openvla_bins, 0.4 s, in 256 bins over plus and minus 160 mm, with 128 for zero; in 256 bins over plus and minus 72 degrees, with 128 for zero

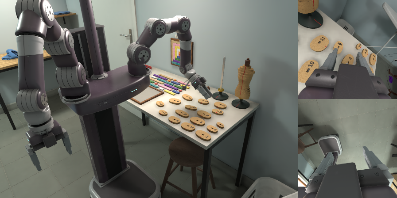R -320 197 727, 6 87 49, -75 37 -56, 94. L 361 -18 1301, 58 78 -22, -50 13 -86, 61. Base. Camera 1514, -6 -87 -49

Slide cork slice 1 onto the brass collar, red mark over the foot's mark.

128 128 128 128 128 128 255 102 181 62 138 135 134 166 128 128 128
